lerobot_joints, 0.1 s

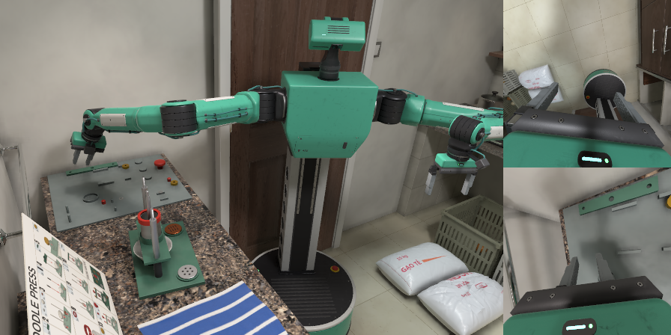R joints 102 39 96 89 91 49 25, 128 -915 129, -17 -45 -87, -43 83 -35, 34. L joints 84 68 -72 126 96 -101 58, 448 316 188, 0 0 -100, 0 -100 0, 110. Torso joints 684. Base. Camera 1448 -392 814, -88 7 -47, 7 100 3
{"right_j1.pos": 102.1, "right_j2.pos": 39.4, "right_j3.pos": 96.0, "right_j4.pos": 89.1, "right_j5.pos": 90.8, "right_j6.pos": 49.1, "right_j7.pos": 24.8, "right_grip.pos": 31, "left_j1.pos": 84.2, "left_j2.pos": 68.2, "left_j3.pos": -72.2, "left_j4.pos": 126.0, "left_j5.pos": 95.6, "left_j6.pos": -101.2, "left_j7.pos": 58.1, "left_grip.pos": 100, "t1.pos": 684.5, "forward.pos": 0.0, "left.pos": 0.0, "turn_left.pos": 0.0}

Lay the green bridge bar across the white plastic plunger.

{"right_j1.pos": 96.3, "right_j2.pos": 44.2, "right_j3.pos": 98.6, "right_j4.pos": 82.9, "right_j5.pos": 88.8, "right_j6.pos": 45.5, "right_j7.pos": 36.5, "right_grip.pos": 31, "left_j1.pos": 84.2, "left_j2.pos": 68.2, "left_j3.pos": -72.2, "left_j4.pos": 126.0, "left_j5.pos": 95.6, "left_j6.pos": -101.2, "left_j7.pos": 58.1, "left_grip.pos": 100, "t1.pos": 684.5, "forward.pos": 0.0, "left.pos": 0.0, "turn_left.pos": 0.0}
